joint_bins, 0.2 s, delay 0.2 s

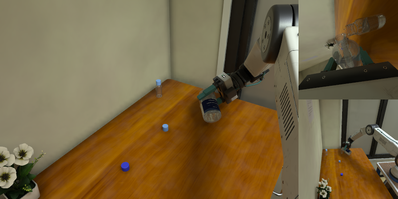R joints 67 67 64 49 96 129, 646 -568 73, 50 75 -43, -23 -36 -90, 59. Camera 341 92 579, 55 -63 -56, -78 -62 -7

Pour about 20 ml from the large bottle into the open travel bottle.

128 126 133 130 121 115 129
